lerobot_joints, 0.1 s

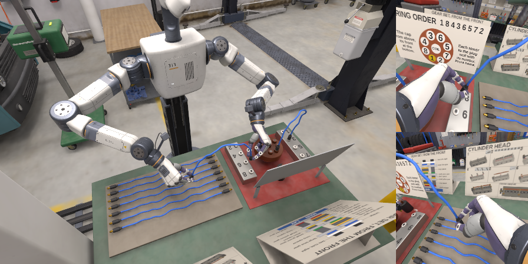R joints 82 63 -100 111 56 -23 88, 572 -159 154, 6 69 -72, 100 -9 0, 4, tips 16 33 124, 16 58 125, 7 45 63, -10 43 56, -22 41 51. L joints 39 45 -45 116 31 -60 93, 592 122 157, 25 -65 -72, -93 -37 1, 4, tips 16 -34 124, 16 -59 126, 7 -46 62, -10 -43 56, -22 -42 51. Torso joints 789. Base. Camera 1010 -290 902, -63 26 -73, 41 91 -4
{"right_j1.pos": 82.5, "right_j2.pos": 63.0, "right_j3.pos": -99.7, "right_j4.pos": 111.2, "right_j5.pos": 55.7, "right_j6.pos": -23.5, "right_j7.pos": 88.2, "right_grip.pos": 4, "right_thumb_x.pos": 15.9, "right_thumb_y.pos": 32.9, "right_thumb_z.pos": 123.7, "right_index_x.pos": 15.9, "right_index_y.pos": 58.4, "right_index_z.pos": 125.1, "right_middle_x.pos": 6.8, "right_middle_y.pos": 44.7, "right_middle_z.pos": 62.7, "right_ring_x.pos": -10.4, "right_ring_y.pos": 42.7, "right_ring_z.pos": 55.9, "right_little_x.pos": -21.8, "right_little_y.pos": 41.4, "right_little_z.pos": 50.7, "left_j1.pos": 39.2, "left_j2.pos": 44.7, "left_j3.pos": -45.2, "left_j4.pos": 115.5, "left_j5.pos": 31.4, "left_j6.pos": -59.8, "left_j7.pos": 93.0, "left_grip.pos": 4, "left_thumb_x.pos": 15.6, "left_thumb_y.pos": -33.9, "left_thumb_z.pos": 124.2, "left_index_x.pos": 16.0, "left_index_y.pos": -59.3, "left_index_z.pos": 125.9, "left_middle_x.pos": 6.9, "left_middle_y.pos": -45.6, "left_middle_z.pos": 62.1, "left_ring_x.pos": -10.1, "left_ring_y.pos": -43.4, "left_ring_z.pos": 55.6, "left_little_x.pos": -21.8, "left_little_y.pos": -42.1, "left_little_z.pos": 50.7, "t1.pos": 789.4, "forward.pos": 0.0, "left.pos": 0.0, "turn_left.pos": 0.0}

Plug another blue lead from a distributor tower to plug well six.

{"right_j1.pos": 75.4, "right_j2.pos": 59.9, "right_j3.pos": -93.5, "right_j4.pos": 111.9, "right_j5.pos": 46.1, "right_j6.pos": -22.6, "right_j7.pos": 98.7, "right_grip.pos": 0, "right_thumb_x.pos": 16.1, "right_thumb_y.pos": 42.5, "right_thumb_z.pos": 120.7, "right_index_x.pos": 16.7, "right_index_y.pos": 48.7, "right_index_z.pos": 122.1, "right_middle_x.pos": 6.8, "right_middle_y.pos": 44.7, "right_middle_z.pos": 62.6, "right_ring_x.pos": -10.7, "right_ring_y.pos": 43.0, "right_ring_z.pos": 55.8, "right_little_x.pos": -21.0, "right_little_y.pos": 40.6, "right_little_z.pos": 51.2, "left_j1.pos": 33.1, "left_j2.pos": 43.8, "left_j3.pos": -41.8, "left_j4.pos": 119.4, "left_j5.pos": 21.4, "left_j6.pos": -61.5, "left_j7.pos": 103.6, "left_grip.pos": 0, "left_thumb_x.pos": 16.2, "left_thumb_y.pos": -44.6, "left_thumb_z.pos": 121.1, "left_index_x.pos": 17.7, "left_index_y.pos": -48.0, "left_index_z.pos": 122.4, "left_middle_x.pos": 6.9, "left_middle_y.pos": -45.6, "left_middle_z.pos": 62.0, "left_ring_x.pos": -10.3, "left_ring_y.pos": -43.5, "left_ring_z.pos": 55.4, "left_little_x.pos": -21.3, "left_little_y.pos": -42.1, "left_little_z.pos": 50.9, "t1.pos": 789.4, "forward.pos": 0.0, "left.pos": 0.1, "turn_left.pos": 0.0}
